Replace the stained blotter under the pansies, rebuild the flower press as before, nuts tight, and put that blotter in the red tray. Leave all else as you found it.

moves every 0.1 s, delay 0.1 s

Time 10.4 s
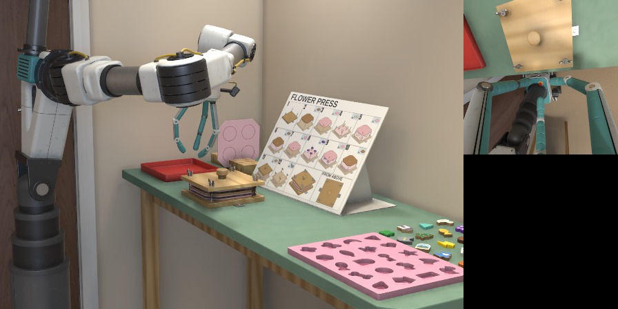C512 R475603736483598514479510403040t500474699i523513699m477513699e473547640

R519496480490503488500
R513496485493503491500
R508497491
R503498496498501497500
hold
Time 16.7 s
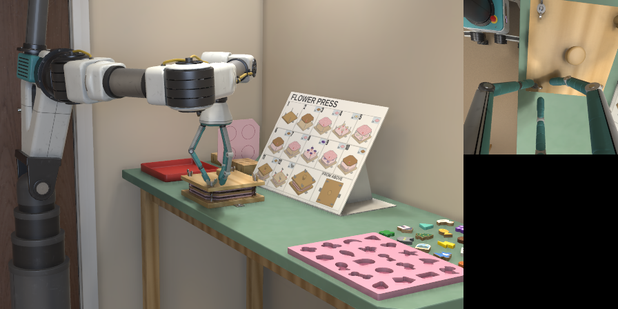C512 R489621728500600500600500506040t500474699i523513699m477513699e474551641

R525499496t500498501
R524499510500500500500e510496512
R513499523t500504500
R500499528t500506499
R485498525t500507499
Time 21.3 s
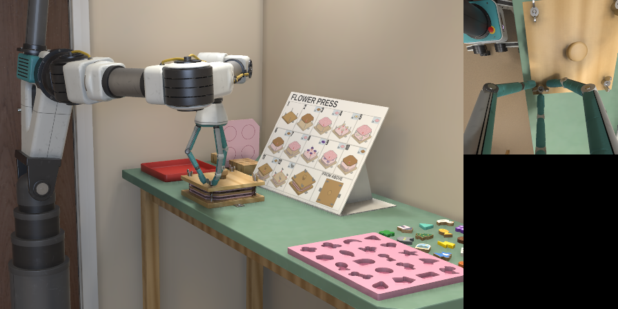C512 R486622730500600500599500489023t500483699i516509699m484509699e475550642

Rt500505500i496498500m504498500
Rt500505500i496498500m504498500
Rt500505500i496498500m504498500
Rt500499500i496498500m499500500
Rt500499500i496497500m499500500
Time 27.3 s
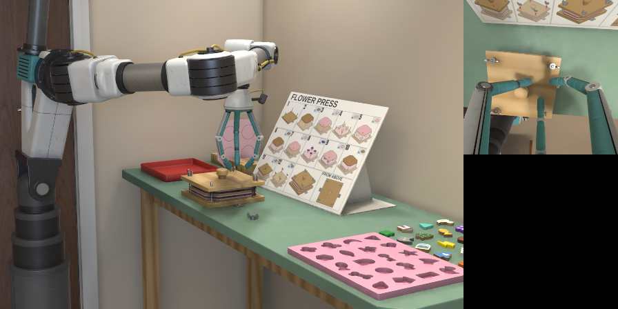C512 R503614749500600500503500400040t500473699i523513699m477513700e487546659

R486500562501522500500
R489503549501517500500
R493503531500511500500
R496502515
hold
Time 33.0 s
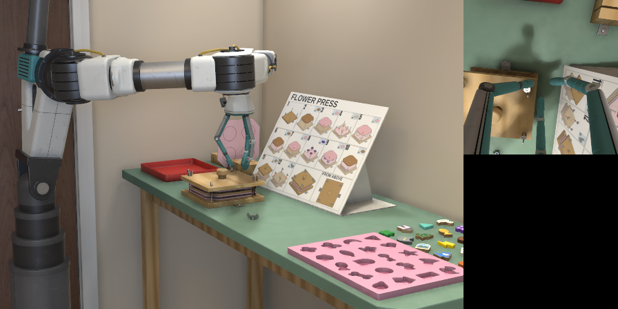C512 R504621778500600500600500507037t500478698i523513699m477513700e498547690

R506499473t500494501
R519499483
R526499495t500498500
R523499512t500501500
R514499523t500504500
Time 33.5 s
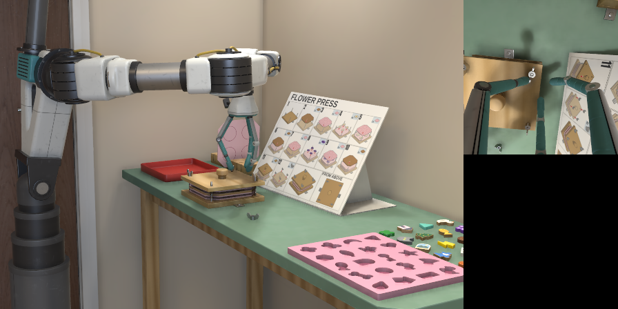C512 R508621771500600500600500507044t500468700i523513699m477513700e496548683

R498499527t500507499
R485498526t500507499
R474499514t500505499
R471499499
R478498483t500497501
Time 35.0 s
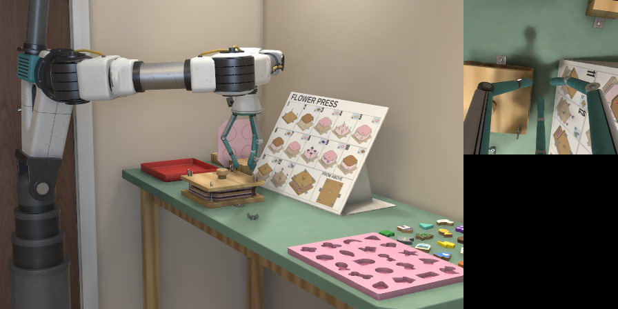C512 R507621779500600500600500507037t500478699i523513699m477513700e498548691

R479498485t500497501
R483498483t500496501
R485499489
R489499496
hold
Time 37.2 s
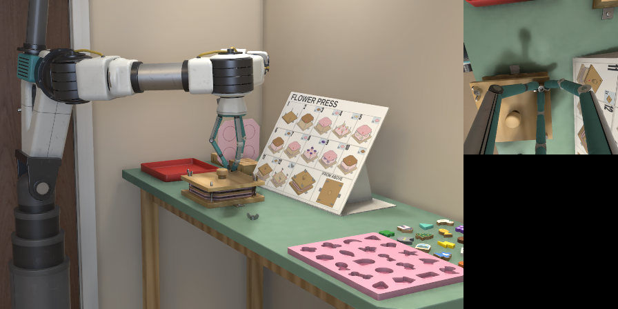C512 R499622775500600500599500489012t500489700i512507700m489507700e497548686

Ri494497499
Ri498499499
Rt500505498i495498498m507497497
hold
hold
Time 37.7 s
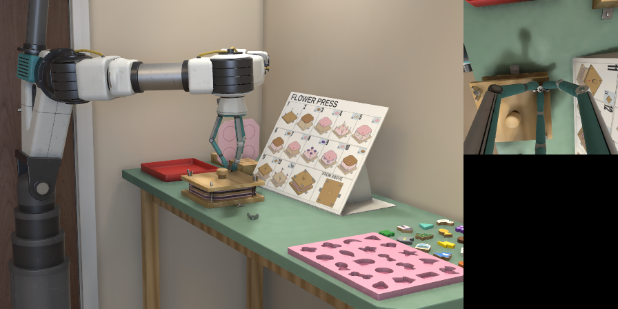C512 R500622775500600500599500489011t500489700i510505700m488506700e497548686

Ri495497498m506497498
R499497500
R499494500
R499491500
R499489500e499492499
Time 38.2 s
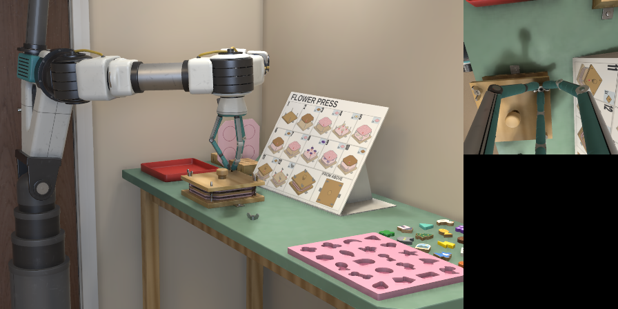C512 R500621775500600500599500489010t500490699i510505700m489506700e497548686

R499489501e500494500
R498490501e500495500
R498493501
hold
hold
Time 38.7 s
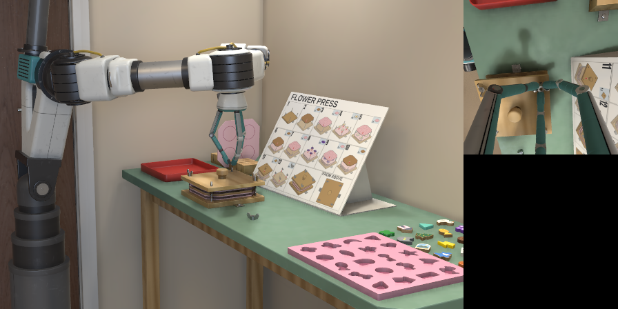C512 R500618775500600500599500489010t500490699i510505700m489506700e497546686

Ri494498498
hold
hold
R500492497500502500500
R503487491500505500500
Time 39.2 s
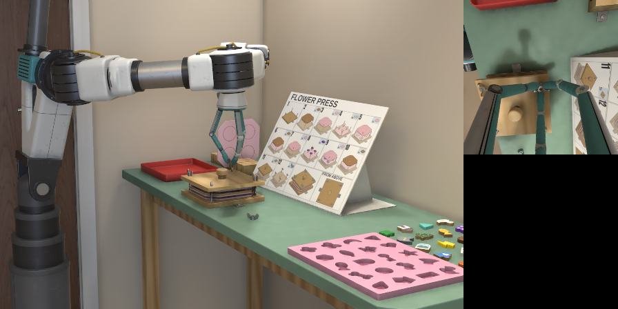C512 R500617775500600500599500489010t500490699i510505700m489506700e497546686

R509487477500512500500
R514492462500519500500
R519497448500525500500
R523498441500529500500
R524499437499531500500e477502446
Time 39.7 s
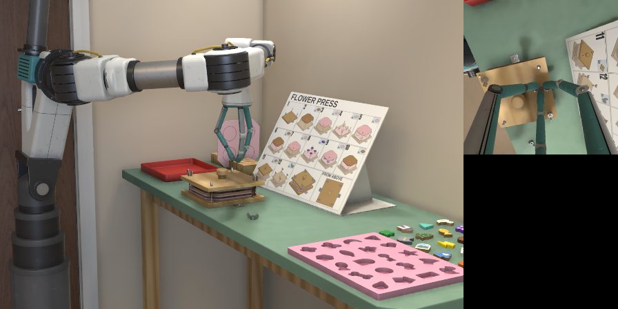C512 R505614761500600501594500466010t500490699i510505700m489506700e492546670

R525499437499531500500
R525499437499531500500
R524500439499530500500
R521508446499527500500
R517517456499522499500
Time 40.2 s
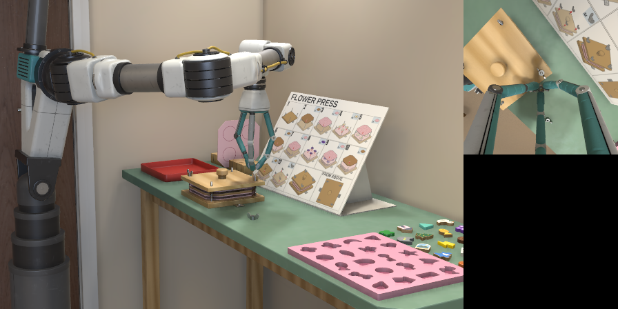C512 R515614737500600501573501431010t500490699i510505700m489506700e483547654

R510531472499514499500
R505542486
R501546496
R499543500500501500500
R498532501
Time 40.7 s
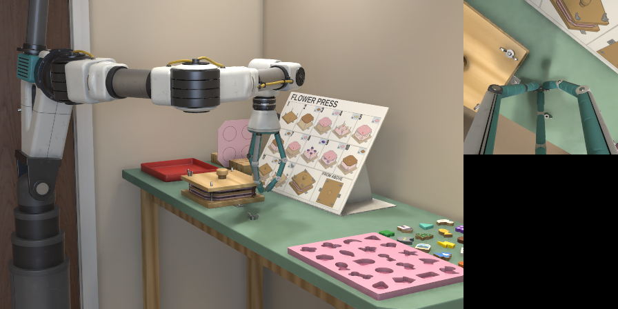C512 R520629725500600499557500418010t500490699i510505700m489506700e478553646

R498521501t500502500i495498498m504498499e499503498
Rt500501500i498499500m501499500
R499503501t500499500i501500500m499500500
Ri502501500m499501500
Rt500498500i502501500m498501500
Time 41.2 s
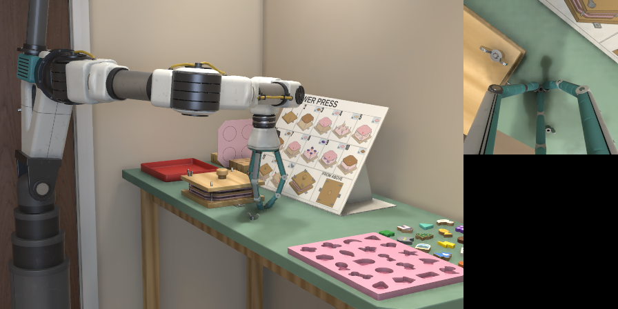C512 R520637725500600500557500418011t500489700i510506700m488507700e478553647

R499500500t500497500i503502500
Rt500494500i507504500m495503500
Rt500493500i509506500m492505500
Rt500493500i509505500m491505500
Rt500495500m493504500
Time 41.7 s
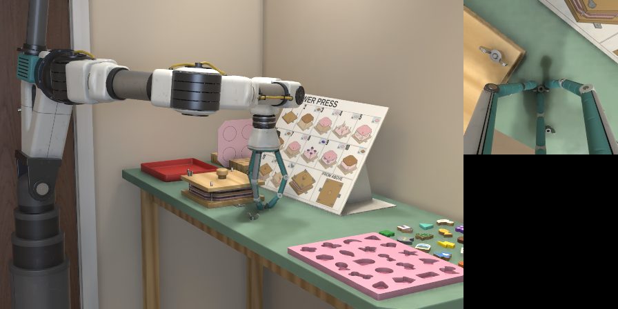C512 R520637725500600500557500418025t500482699i517510699m483510699e479553647

Rt500496501i504502501m496503501
Rt500500501i500501500m501500500
Rt500503499i496498499m504498499
Rm505497499
Rt500503499
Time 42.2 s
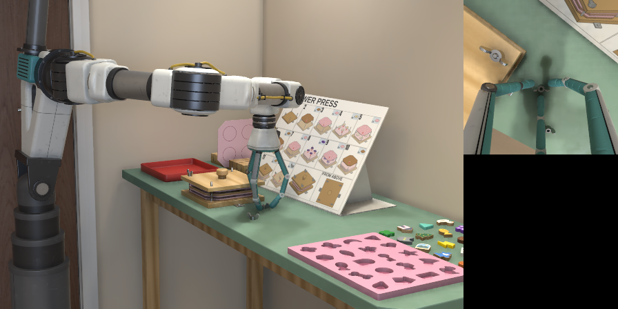C512 R520637725500600500557500418026t500481698i517510698m482510698e478553647

hold
Rt500501500i499499500
R499493501
R499482501t500496501i503501501m497502501
R499468501t500492501i506504501m494503501
R498456500t500492501i507504501m494504501
R497451504500505500500
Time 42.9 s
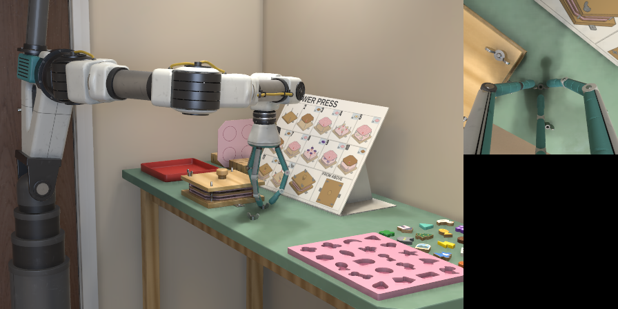C512 R520631725500600500557500418033t500477699i520511699m480511699e478552646

R495451510500513500500
R493460519500525500500m499500500
R491474526500535500500e511489516
R489486531500543500500
R488495533500546500500
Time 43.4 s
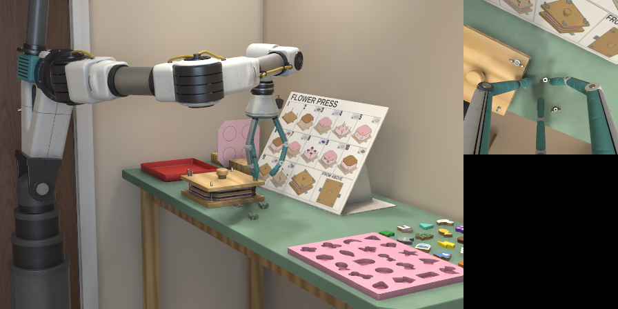C512 R518615730500600500536500407039t500474699i523513699m477513699e480548649

R489499531500543500500
R491503525500535500500
R493503517500524500500
R495502509500513500500
hold
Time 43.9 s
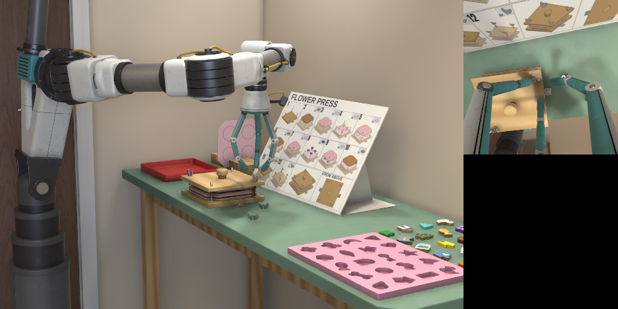C512 R515615741500600500481500402039t500474699i523513699m477513699e486547657

hold
hold
R499507500500501500500
R499514500
R499518500
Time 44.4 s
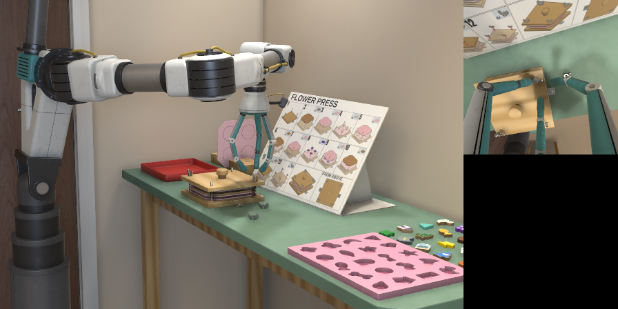C512 R514616742500600500475500403039t500474699i523513699m477513699e486547658

R499515500
R499509500
R499504500500497500500
R501500501500483500500
R503499501500466500500e500500499
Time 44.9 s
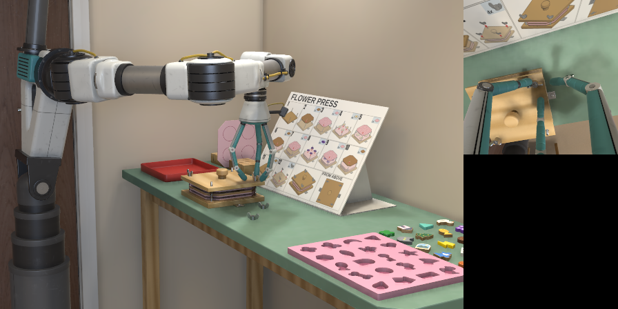C512 R515622742500600500480500402040t500474700i523513699m477513699e486549658

R504498501500453499500
R505498501500448499500
R504498502500446500500
R503498503500446500500e501500502
R501499503500446501500
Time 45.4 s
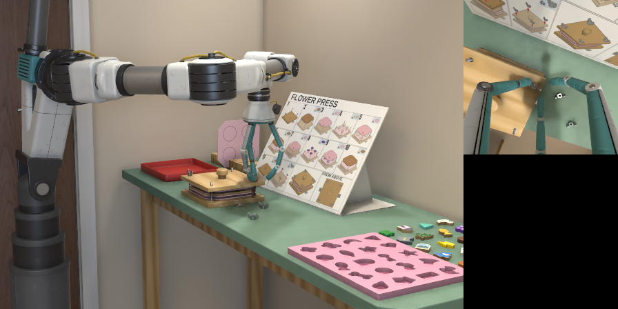C512 R518622743501600500543500410040t500473700i523513699m477513699e487549659

R499499503500446500500
R496499502499445500500
R495500501499445500500
R494500499498445501500e502500504
R495500497498447501500t500497500
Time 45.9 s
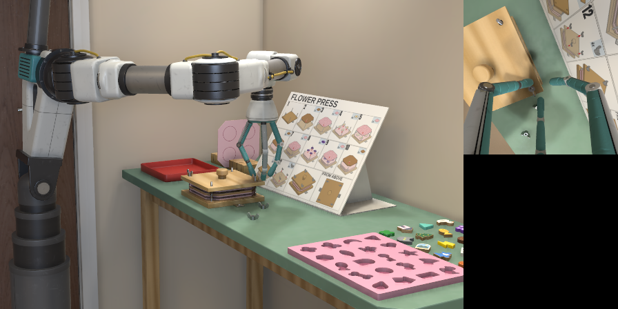C512 R519621747501600501596500472038t500476699i523513699m477513699e488549661

R496500496499462500500t500496500
R499499500500479500500
hold
R499499500
Rt500499501
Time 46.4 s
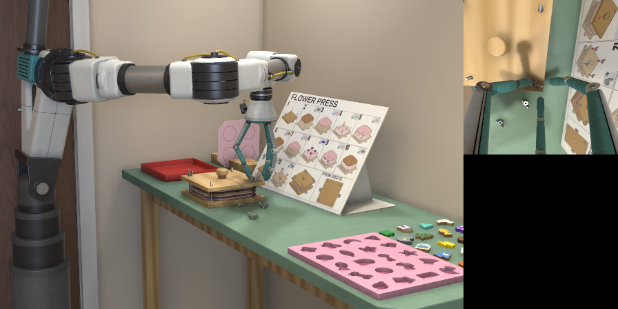C512 R519622746500600500600500506040t500473699i523513699m477513699e488549661

Rt500500501
R498499499
R497499499
R499499495t500501500
R504499486
R512499484
R521499490
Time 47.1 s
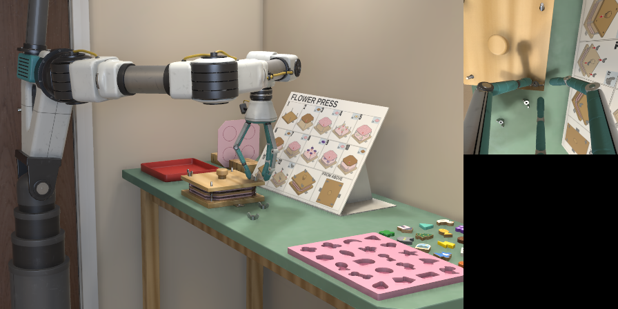C512 R519622744500600500600500506040t500473700i523513699m477513699e488549661

R524499504t500502499
R520498519t500504499
R507498526
R491498527t500506498
R478498519t500504499
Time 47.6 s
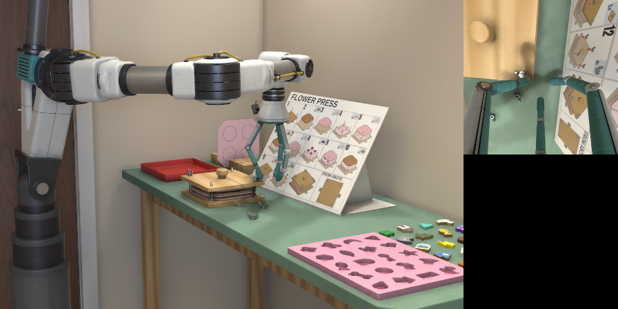C512 R527622746500600500600500506040t500474699i523513699m477513699e490549666

R470498506
R473498490e491498481
R483498478t500495501
R498498474t500493501
R513499476t500493501
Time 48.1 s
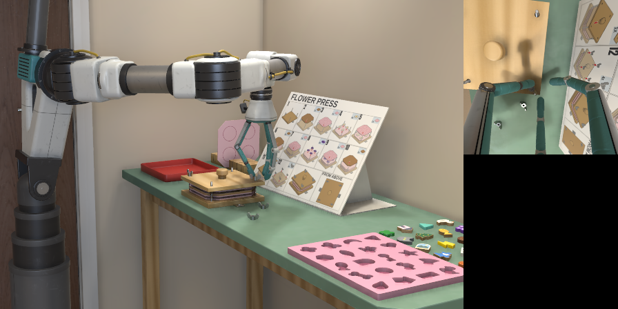C512 R518621746501600501600499506037t500478698i523513699m477513699e488549661

R523499487t500496501
R526499502t500500501
R519499517t500503500
R507499527t500505499
R492499526t500507499
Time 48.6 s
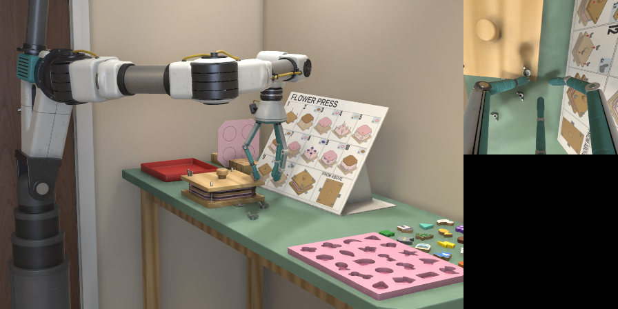C512 R526621743499600500600501506044t500467701i523513699m477513699e489549662

R478498520t500505499
R472498507t500504500
R473498490
R483498478t500496501
R498498473t500494501
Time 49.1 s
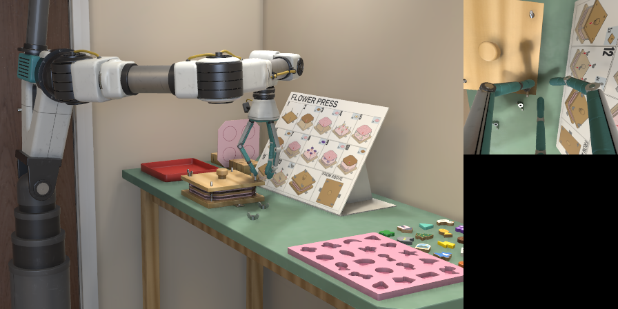C512 R520621749500600500600500506036t500480699i523513699m477513699e490549665

R513499477t500494501
R524499488t500496500
R526499503t500499500e506496512
R520499518t500502499e511495522
R507498525t500505499e511496523
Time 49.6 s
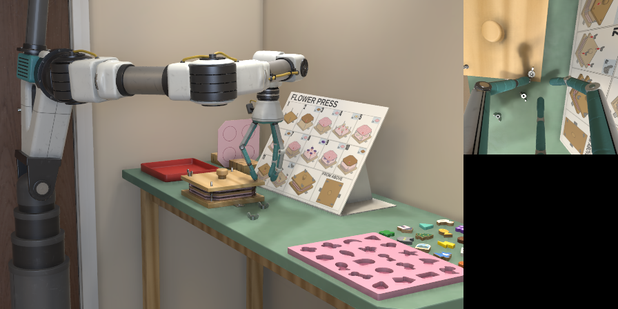C512 R525621742499600500600501506044t500467700i523513699m477513699e489548662

R491499526t500507499
R478499520t500506499
R471498508t500504500
R474498491
R483498477t500495501
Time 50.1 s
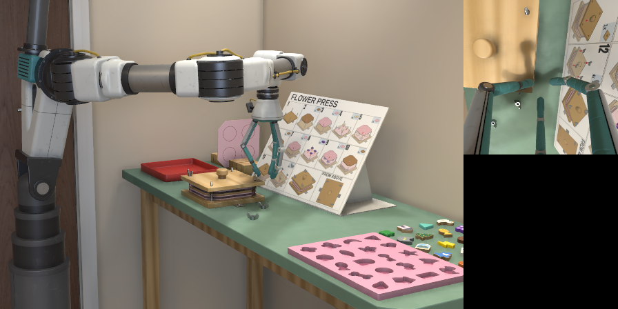C512 R521621750500600500600500506036t500479698i523513699m477513699e490548665

R498499473t500494501
R513499476t500494501
R523499487
R527499503
R519499517t500503500
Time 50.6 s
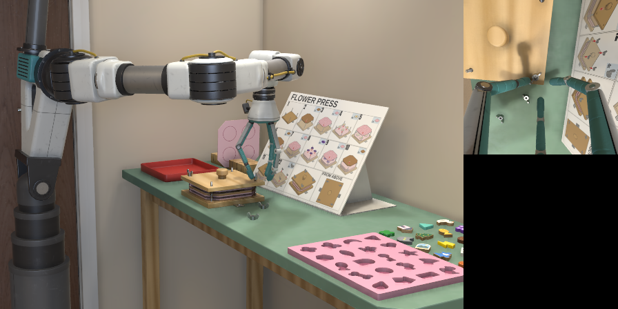C512 R523621742500600501600500506043t500469700i523513699m477513699e488549660

R507499527t500505499
R492498526t500506499
R478498521t500505499
R473498506
R475498490
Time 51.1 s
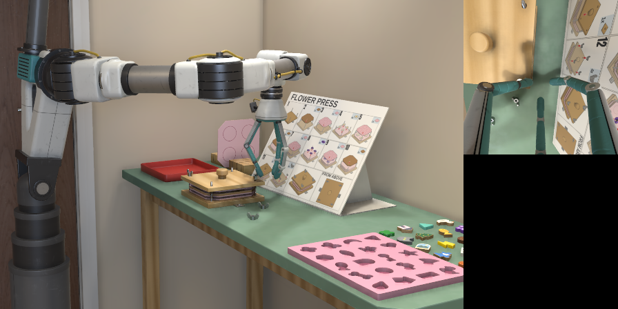C512 R523621750500600500600500506037t500478699i523513699m477513699e491549666

R481499483t500495501
R484499486e491498482
R487499493
R491498498
hold
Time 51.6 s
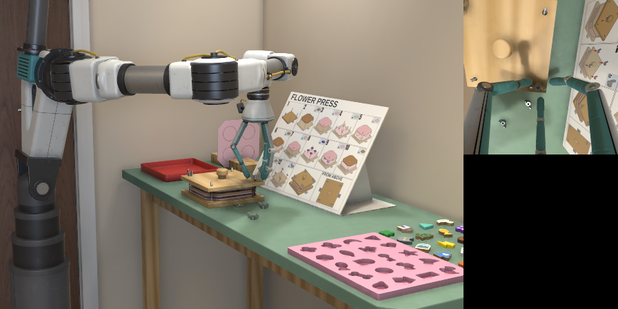C512 R516621745500600501600500506040t500474699i523513699m477513699e488548661

hold
hold
R498501501500509500500
R498502501500517500500t500502500i498499500m502499500
R498502501500517500500t500505500i496498500m504498500
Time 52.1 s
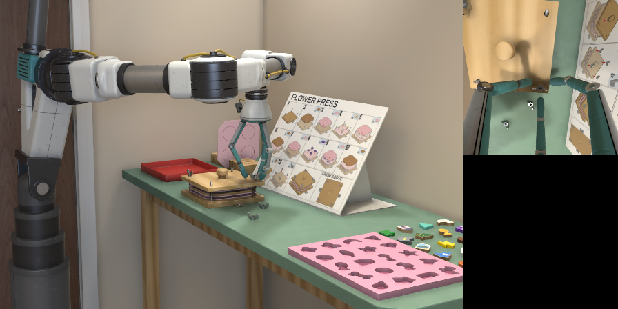C512 R515621745500600500600500501040t500474699i523513699m477513699e488548660

R499500501m504498500
Rt500505500i496498500m504498500
Rt500505500i497498500m504498500
Rt500505500i497498500m504498500
Rt500505500i497498500m504498500
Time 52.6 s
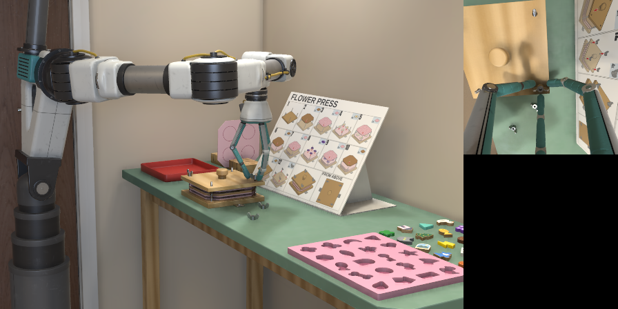C512 R515622745500600500599500489023t500483699i517510699m484509699e488549661

Rt500505500i497498500m504498500
Rt500505500i497498500m504498500
Rt500505500i497498500m504498500
Rt500499500i496498500m504498500
Rt500499500m500499500
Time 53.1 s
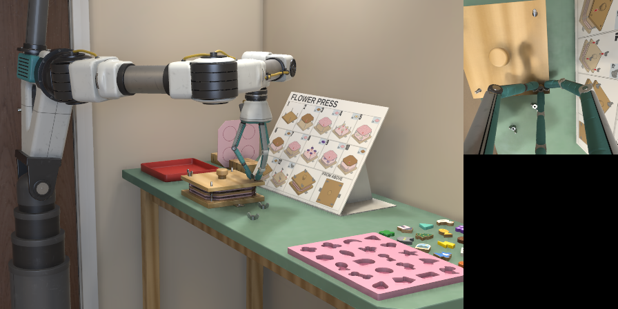C512 R515622745500600500599500489013t500488700i512507699m489507700e488549661

Ri496498500m499500500
Ri496498500
Ri496498500
Rt500502499i498499499m503499499
Rt500504498i496498498m506497498
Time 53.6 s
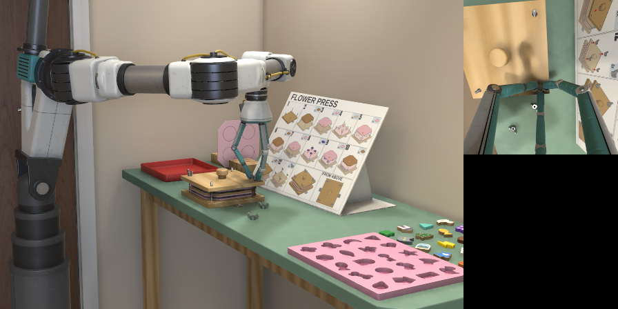C512 R515622745500600500599500489012t500487700i510505700m488507700e488549661

Rt500505499
Rt500504499i495498498
R498496500
R498494500
R499491500i496498499
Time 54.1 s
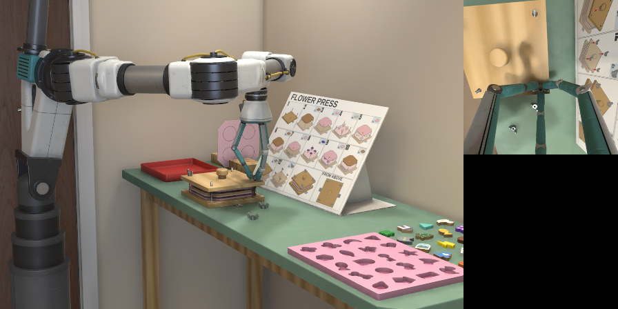C512 R515621745500600500599500489010t500489699i509505699m489507699e488549661

R499489500
R499489500
R499490501
R498493501
R498495501
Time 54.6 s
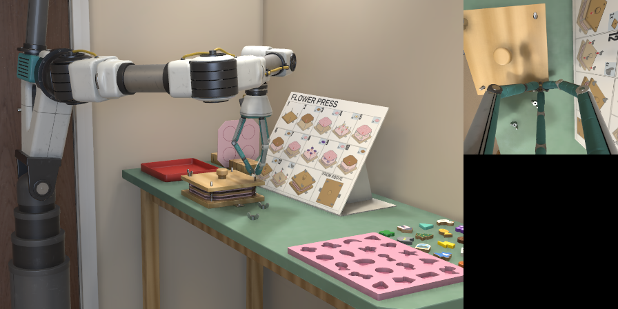C512 R515618745500600500599500489010t500489699i509505699m489507699e488548660

hold
hold
hold
R502497492500506500500
R506495481500513500500
R513495463500525500500
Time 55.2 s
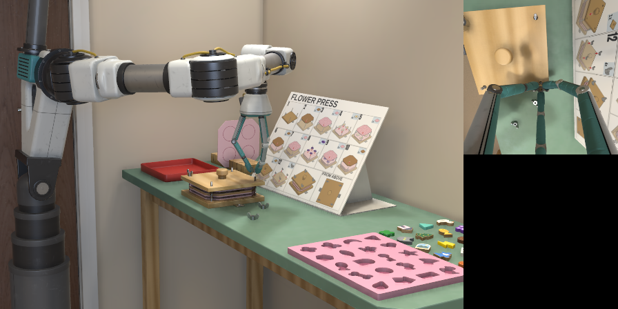C512 R516617744500600500599500486010t500489699i509505699m489507699e487548659

R518496449500534500500
R522498439500540500500
R523499435500542500500
R522503438499541500500
R519508444499537500500
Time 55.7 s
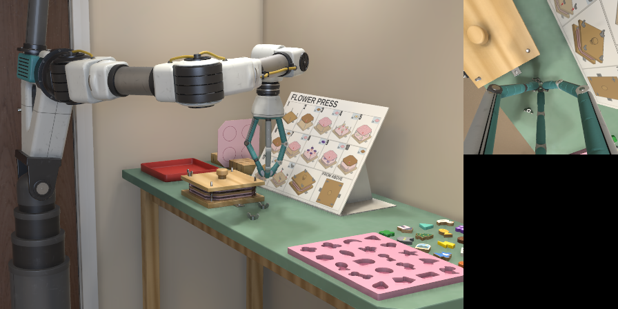C512 R523616724500600501583501445010t500489699i509505699m489507699e479549647

R514522460499527500500
R508536476499516499500
R503544490499507499500e496507495
R500544497e500506500
R499533500
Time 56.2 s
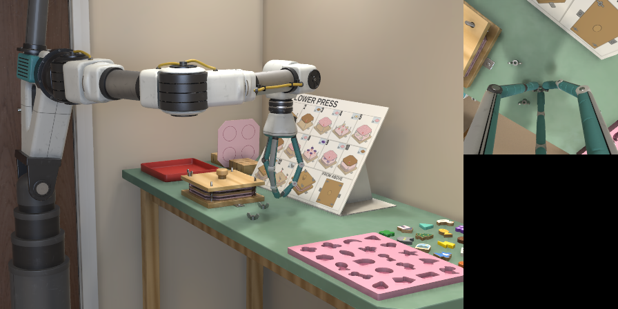C512 R529629708500600500557500418010t500489699i509505699m489507699e472553639

R498522501t500502500i496499499m503498499
R498511501t500501500i499500500m501499500
Rt500499500i501500500m499500500
Ri501501500m499501500
Rt500498500i502501500m498501500
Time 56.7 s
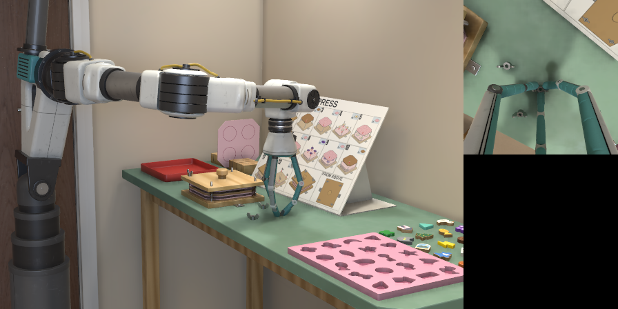C512 R529637708500600500557500418012t500488699i510505699m488507699e472553639

Rt500497500i503502500m497501500
Rt500493500i508504500m494503500
Rt500491500i509505500m492504500
Rt500491500i509505500m493504500
Rm494503501
